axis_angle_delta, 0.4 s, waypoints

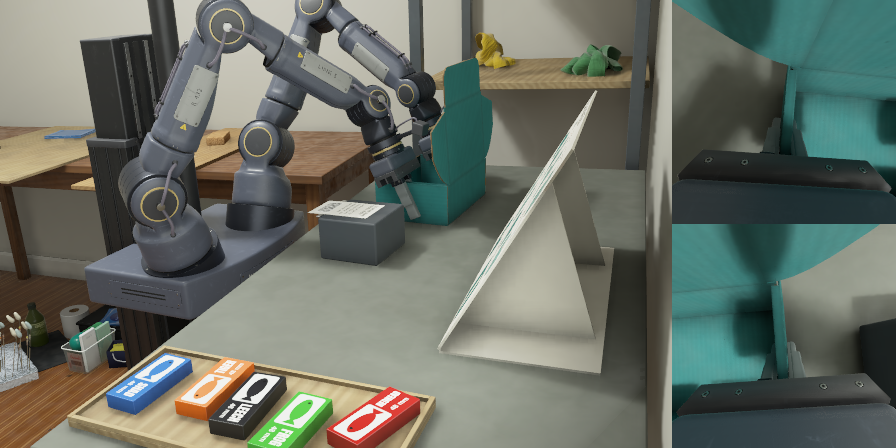R 484 57 823, 41 -2 -91, -4 -100 0, 9. L 502 281 824, 43 -1 -90, -3 -100 0, 9. Base. Camera 950 -1160 1237, -44 84 -31, 89 45 -6

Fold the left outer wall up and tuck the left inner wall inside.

right position: 0.1 -0.7 5.7; rotation: 0.03 -0.87 0.49 0.5; gripper: 0.7
left position: 0.0 -0.7 5.7; rotation: -0.06 0.41 0.91 0.9; gripper: 0.7
base: 0.0 0.0 0.0
